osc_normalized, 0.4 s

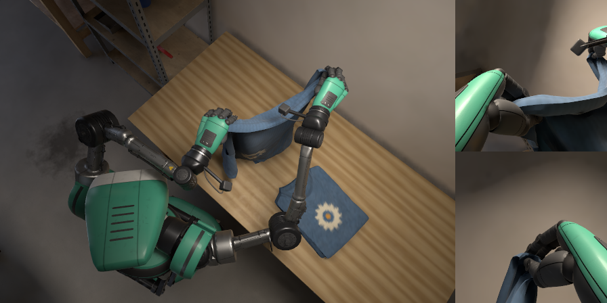R 706 -333 1363, 83 23 -50, 55 -26 79, 0, tips 17 49 120, 21 62 127, 4 57 126, -12 49 122, -28 52 109. L 442 -147 1363, 79 -4 -61, -61 0 -79, 0, tips 17 -39 125, 22 -52 126, 4 -47 125, -12 -47 122, -28 -49 109. Base. Camera 142 -288 2077, 27 14 -95, 46 -89 0

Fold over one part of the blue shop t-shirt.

[0.069, 0.282, -0.279, -0.048, 0.050, 0.124, 1.00, 0.000, 0.000, 0.000, 0.000, 0.000, 0.000, 0.000, 0.000, 0.000, 0.000, 0.000, 0.000, 0.000, 0.000, 0.000, 0.075, 0.263, -0.284, -0.005, 0.076, 0.129, 1.00, 0.000, 0.000, 0.000, 0.000, 0.000, 0.000, 0.000, 0.000, 0.000, 0.000, 0.000, 0.000, 0.000, 0.000, 0.000, 0.000, 0.000, 0.000]
